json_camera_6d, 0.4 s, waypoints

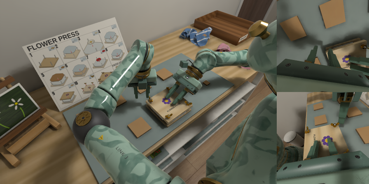R 140 30 697, -63 77 13, -59 -58 57, 30. L 15 12 709, 3 69 72, 100 -7 3, 35. Base. Camera 595, -3 -69 -73
{"right": {"position": [0.140, 0.030, 0.697], "rotation": [-0.507, -0.283, -0.814, -0.589, -0.576, 0.567], "gripper": 0.030}, "left": {"position": [0.015, 0.012, 0.709], "rotation": [-0.071, -0.720, 0.690, 0.997, -0.071, 0.029], "gripper": 0.035}, "base": [0.000, 0.000, 0.000]}

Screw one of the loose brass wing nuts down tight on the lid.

{"right": {"position": [0.141, 0.033, 0.700], "rotation": [-0.516, -0.275, -0.812, -0.589, -0.574, 0.568], "gripper": 0.030}, "left": {"position": [0.044, 0.017, 0.704], "rotation": [-0.071, -0.723, 0.687, 0.997, -0.070, 0.029], "gripper": 0.036}, "base": [0.000, 0.000, 0.000]}
